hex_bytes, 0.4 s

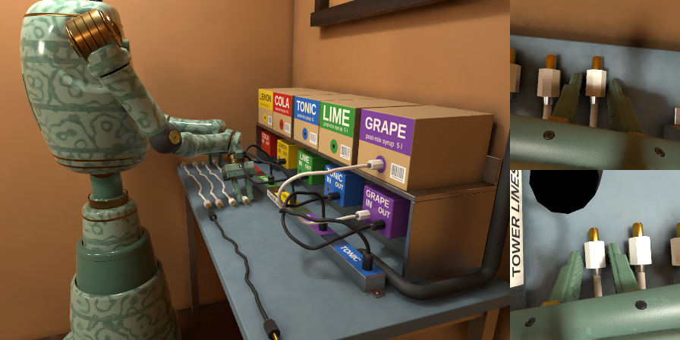R -36 436 1134, 23 84 -49, -90 -1 -44, 31. L -189 436 1607, -10 84 53, 98 0 18, 31. Base. Camera 1253, 0 28 96, 100 1 0

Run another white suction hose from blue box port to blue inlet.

7FE8008058097EA806FFF7F88018048077E8805FFF800800800
